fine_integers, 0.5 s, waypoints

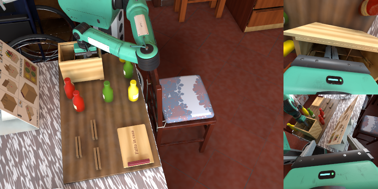R 427 -343 378, 35 68 -64, 88 -48 -2, 110. L 341 86 116, 0 0 -100, 50 -86 0, 2. Base. Camera 1305 710 1281, -58 -19 -79, -33 94 2
42661,-34295,37754,-21551,-12739,-9904,11000,34066,8624,11586,30329,8161,-44,169,0,0,0

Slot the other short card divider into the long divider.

42652,-34249,37760,-21556,-12756,-9920,11000,34048,8617,11614,30294,8132,-120,1568,1,-2,3
